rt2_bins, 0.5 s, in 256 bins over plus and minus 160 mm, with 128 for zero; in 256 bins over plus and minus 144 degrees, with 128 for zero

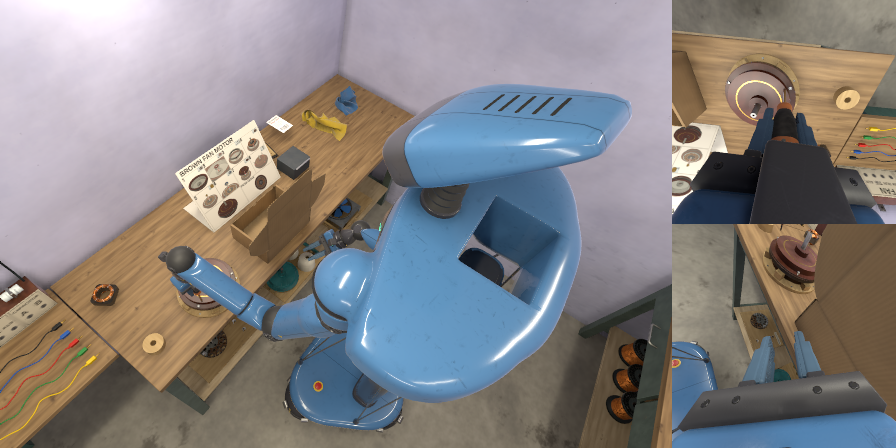R 370 -88 128, 55 63 -55, 81 -26 52, 30. L 544 294 232, 8 -4 -100, 10 99 -3, 30. Base. Camera -8 502 1380, 25 -51 -83, -80 -58 11

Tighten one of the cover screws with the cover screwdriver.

0 128 128 128 128 128 128 173 137 135 126 129 130 129 255 128 128 128
